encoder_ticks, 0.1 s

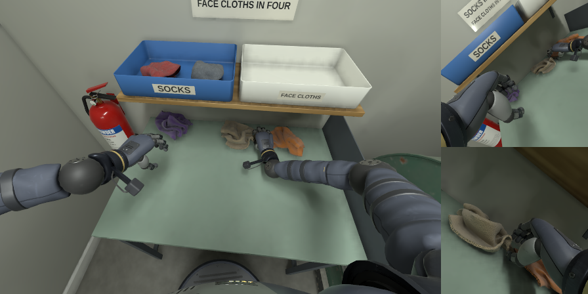R joints 52 33 -103 65 -51 -52 140, 682 -232 828, 72 1 -70, 70 1 72, 29, tips 15 26 124, 21 70 126, 4 69 125, -12 70 122, -28 72 109. L joints 78 68 -103 135 12 -40 73, 469 153 1027, 32 -19 -93, -81 46 -37, 44, tips 15 -17 124, 21 -76 125, 4 -76 125, -12 -77 122, -28 -79 109. Torso joints 782. Base. Head -6 52. Camera 125 -7 1487, 62 -6 -78, -10 -100 0
2642,2427,876,2787,1471,1461,3643,29,15,26,124,21,70,126,4,69,125,-12,70,122,-28,72,109,2941,2823,873,3580,2186,1590,2883,44,15,-17,124,21,-76,125,4,-76,125,-12,-77,122,-28,-79,109,782,0,0,2048,1984,2635

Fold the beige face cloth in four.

2654,2435,884,2807,1538,1495,3593,31,14,22,124,21,70,126,4,69,125,-12,70,122,-28,72,109,2941,2822,873,3579,2186,1590,2883,44,15,-18,124,21,-76,125,4,-76,125,-12,-77,122,-28,-79,109,782,0,0,2048,1982,2634
